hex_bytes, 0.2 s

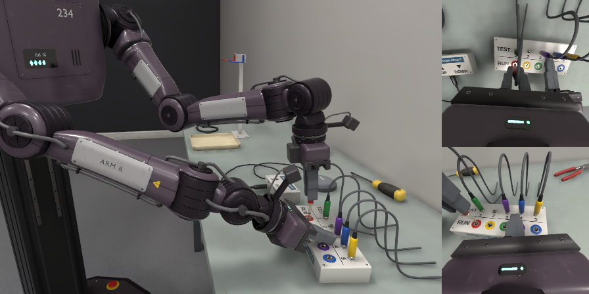R 206 350 505, 87 47 16, 19 -1 -98, 0. L 196 300 597, 11 99 0, 1 -1 -100, 12. Camera 399, 0 31 95, 100 0 0

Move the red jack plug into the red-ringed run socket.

800800800800800800FF57F77FF82A800800800FFC
